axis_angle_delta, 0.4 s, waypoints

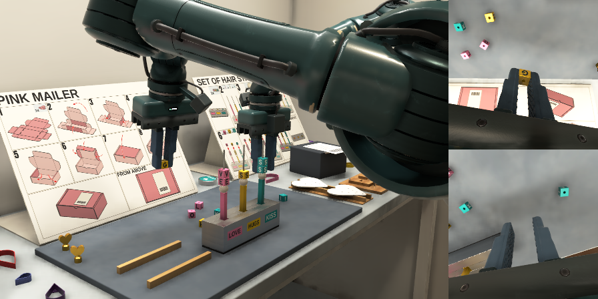R 484 -138 108, 0 0 -100, -19 -98 0, 25. L 550 88 150, 17 -4 -98, 24 97 0, 13. Base. Camera -101 686 370, 63 -75 -22, -76 -65 1

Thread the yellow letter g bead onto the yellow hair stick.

right position: -0.1 -6.9 -4.1; rotation: 0.02 -0.01 -1.00 7.1
left position: -6.3 -3.9 6.2; rotation: 0.01 0.04 1.00 7.7; gripper: 0.8
base: 0.0 0.0 0.0
